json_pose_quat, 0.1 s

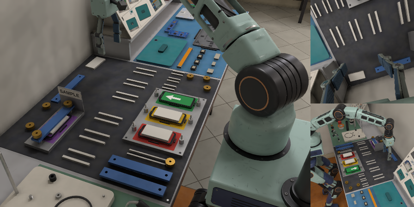R 603 -335 936, 1 1 -100, 6 100 1, 95. Base. Camera 49 571 1477, 30 -73 -62, -93 -38 0
{"arm": {"position": [0.603, -0.335, 0.936], "rotation": [0.003, 0.032, 0.999, 0.003], "gripper": 0.095}, "base": [0.000, 0.000, 0.000]}

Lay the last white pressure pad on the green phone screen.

{"arm": {"position": [0.604, -0.335, 0.935]}, "base": [0.001, -0.008, -0.001]}
